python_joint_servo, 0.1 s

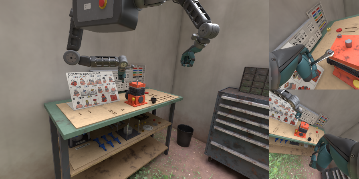R joints 116 -3 133 133 101 80 5, 295 -379 382, 0 1 -100, 65 76 0, 7, tips 17 31 106, 18 62 107, 7 44 74, -10 40 66. L joints -13 14 -38 112 -36 -88 84, 353 144 194, 4 1 -100, -72 -69 -3, 2, tips 18 -34 106, 19 -57 107, 7 -45 62, -10 -43 55. Torso joints 699. Base. Camera -560 -549 425, 83 51 -24, 54 -84 6
right.servo_j([2.030, -0.048, 2.318, 2.320, 1.766, 1.389, 0.096])
right.gripper.move(0.007)
right.move_thumb(0.017, 0.031, 0.106)
right.move_index(0.018, 0.062, 0.107)
right.move_middle(0.007, 0.044, 0.074)
right.move_ring(-0.010, 0.040, 0.066)
left.servo_j([-0.232, 0.243, -0.665, 1.959, -0.631, -1.538, 1.463])
left.gripper.move(0.002)
left.move_thumb(0.018, -0.034, 0.106)
left.move_index(0.019, -0.057, 0.107)
left.move_middle(0.007, -0.045, 0.062)
left.move_ring(-0.010, -0.043, 0.055)
torso.move(0.699)
base.move(0.000, 0.000, 0.000)

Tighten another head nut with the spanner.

right.servo_j([2.030, -0.049, 2.319, 2.320, 1.768, 1.388, 0.095])
right.gripper.move(0.006)
right.move_middle(0.007, 0.044, 0.073)
left.servo_j([-0.222, 0.337, -0.658, 1.995, -0.539, -1.435, 1.361])
left.gripper.move(0.000)
left.move_thumb(0.018, -0.041, 0.103)
left.move_index(0.020, -0.050, 0.103)
left.move_ring(-0.010, -0.043, 0.056)
